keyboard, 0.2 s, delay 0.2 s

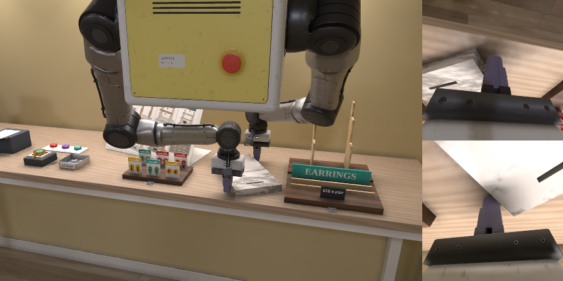R 181 501 1271, 2 100 0, -97 2 26, 0. L 54 500 1005, -1 100 0, -97 -1 24, 0. Base. Camera 508, 0 32 95, 100 0 0

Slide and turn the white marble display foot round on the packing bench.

R> a3 w1 L> d1 s2
